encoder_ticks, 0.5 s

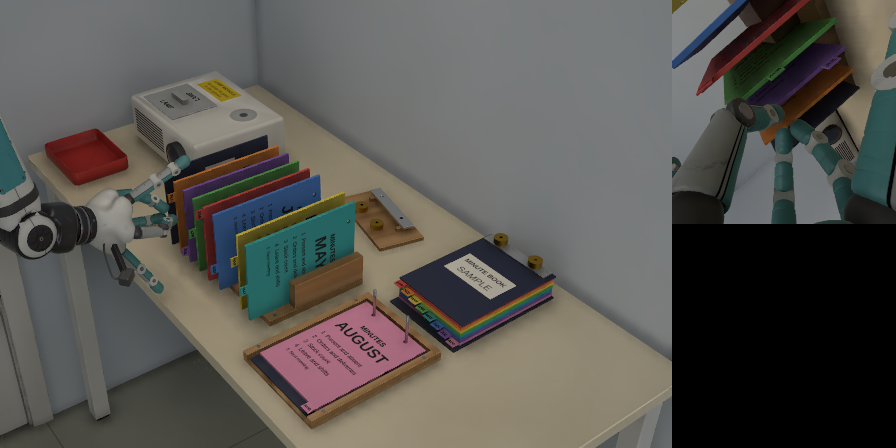R joints 36 54 115 137 62 98, 640 -236 874, 94 6 -34, -7 100 0, 12, tips 0 -14 146, 113 -37 129, 8 12 147, -8 11 147, -113 -37 129. Torso joints 708. Base. Camera 1 -1399 1756, 54 62 -57, 76 -65 1
2461,2666,3351,3601,2752,3164,12,0,-14,146,113,-37,129,8,12,147,-8,11,147,-113,-37,129,708,0,0,2048

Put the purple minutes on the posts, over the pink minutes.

2458,2692,3283,3547,2727,3205,12,0,-14,146,112,-37,130,8,12,147,-8,11,147,-113,-37,129,708,0,0,2048
